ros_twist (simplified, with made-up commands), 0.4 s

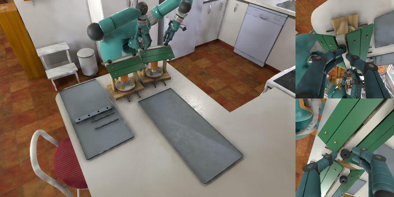R 336 -32 266, 1 0 -100, 87 49 1, 36, tips 0 -28 145, 12 26 146, -12 26 147. L 386 124 281, -19 -37 -91, 89 -46 0, 4, tips 0 11 146, 12 -11 147, -12 -10 146. Base. Camera 1319 -614 874, -61 39 -69, 53 85 0

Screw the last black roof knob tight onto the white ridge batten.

right_twist: {linear: {x: -0.001, y: -0.002, z: -0.004}, angular: {x: -0.01, y: -0.01, z: 0.66}}
right_gripper: {position: 0.036}
right_thumb: {thumb_x: 0.000, thumb_y: 0.000, thumb_z: 0.000}
right_index: {index_x: 0.000, index_y: 0.000, index_z: 0.000}
right_middle: {middle_x: 0.000, middle_y: 0.000, middle_z: 0.000}
left_twist: {linear: {x: 0.000, y: 0.000, z: 0.000}, angular: {x: 0.00, y: 0.00, z: 0.00}}
left_gripper: {position: 0.007}
left_thumb: {thumb_x: 0.000, thumb_y: 0.000, thumb_z: 0.000}
left_index: {index_x: 0.000, index_y: 0.000, index_z: 0.000}
left_middle: {middle_x: 0.000, middle_y: 0.000, middle_z: 0.000}
cmd_vel: {linear: {x: 0.000, y: 0.000}, angular: {z: 0.000}}
